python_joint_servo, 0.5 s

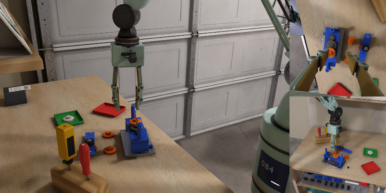R joints 39 28 119 1 32 -113, 532 -398 1044, 2 0 -100, 96 -29 2, 66. Torso joints 167. Camera 932 543 1482, -42 -83 -37, -89 45 0
arm.servo_j([0.676, 0.480, 2.082, 0.021, 0.563, -1.974])
arm.gripper.move(0.066)
torso.move(0.167)

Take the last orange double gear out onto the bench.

arm.servo_j([0.720, 0.462, 2.121, 0.003, 0.557, -2.002])
